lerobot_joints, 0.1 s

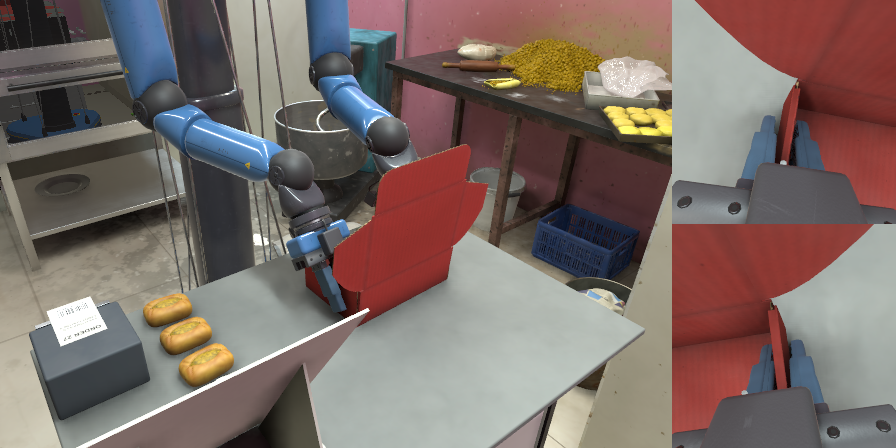R joints -18 4 83 -11 -52 19, 576 -93 63, 61 3 -79, 5 -100 0, 16. L joints -17 3 87 -14 -57 24, 567 113 72, 59 3 -81, 6 -100 0, 18. Torso joints 845. Base. Camera 1125 -506 604, -70 51 -50, 59 81 0
{"right_j1.pos": -17.7, "right_j2.pos": 4.3, "right_j3.pos": 83.3, "right_j4.pos": -11.3, "right_j5.pos": -51.7, "right_j6.pos": 19.0, "right_grip.pos": 17, "left_j1.pos": -17.0, "left_j2.pos": 3.1, "left_j3.pos": 86.9, "left_j4.pos": -13.9, "left_j5.pos": -56.7, "left_j6.pos": 24.3, "left_grip.pos": 20, "t1.pos": 845.1, "forward.pos": 0.0, "left.pos": 0.0, "turn_left.pos": 0.0}

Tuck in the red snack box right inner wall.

{"right_j1.pos": -17.7, "right_j2.pos": 4.1, "right_j3.pos": 82.2, "right_j4.pos": -12.0, "right_j5.pos": -49.8, "right_j6.pos": 19.7, "right_grip.pos": 16, "left_j1.pos": -17.0, "left_j2.pos": 2.6, "left_j3.pos": 86.3, "left_j4.pos": -15.2, "left_j5.pos": -53.8, "left_j6.pos": 25.3, "left_grip.pos": 19, "t1.pos": 844.6, "forward.pos": 0.0, "left.pos": 0.1, "turn_left.pos": 0.0}
